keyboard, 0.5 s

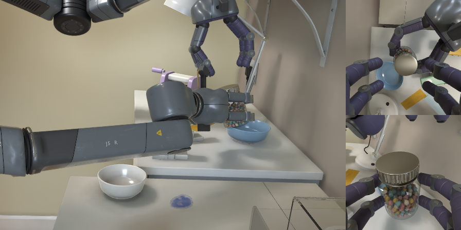R 180 272 953, 65 22 73, 76 -31 -58, 54, tips 22 -42 175, 22 31 175, -22 34 175, -22 -42 176. L 145 162 968, 31 94 -10, -94 29 -18, 71, tips 22 45 176, 22 -45 176, -22 -45 176, -22 45 176. Camera 390, 3 30 95, 100 -8 0

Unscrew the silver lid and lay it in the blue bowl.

R> x15
